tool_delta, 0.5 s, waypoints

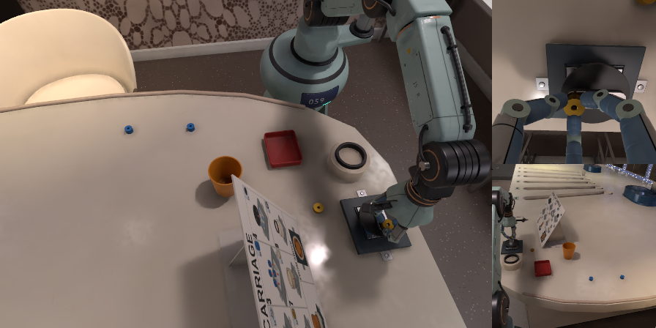R 324 655 260, 1 100 0, 34 0 94, 18, tips 0 -17 146, 15 8 146, -15 9 146. Base. Camera 723, 0 84 54, 100 -1 0

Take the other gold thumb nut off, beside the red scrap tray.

R500501495500500490485t500514493i482490490m517490490 B500500500
